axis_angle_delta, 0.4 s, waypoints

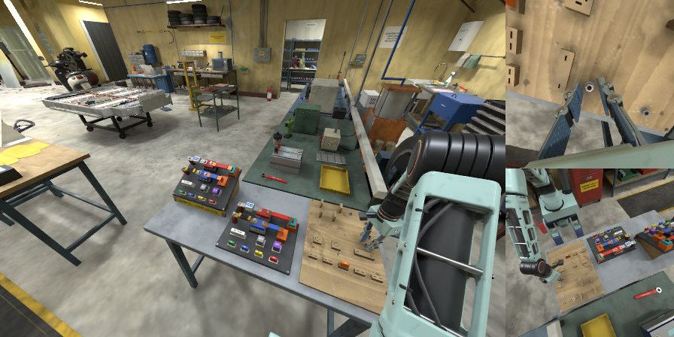R 538 -133 25, 0 0 -100, 83 56 0, 29. Base. Camera 1 168 691, 75 30 -59, 37 -93 0

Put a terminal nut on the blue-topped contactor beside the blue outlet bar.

position: -0.1 0.0 0.0; gripper: 0.0
base: 0.0 0.0 0.0
